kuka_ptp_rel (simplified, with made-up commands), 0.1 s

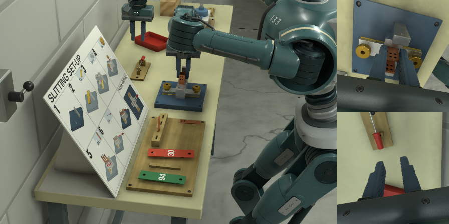R joints 99 37 -105 62 -79 85 -66, 590 -300 108, 1 0 -100, 100 -1 1, 25. L joints 99 -1 -102 88 -81 78 -3, 393 -87 79, 1 0 -100, -100 0 -1, 18. Torso joints 384. Base. Camera 216 1493 891, 12 -85 -52, -99 -15 1

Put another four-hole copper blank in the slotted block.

L: GRIP(27.9)
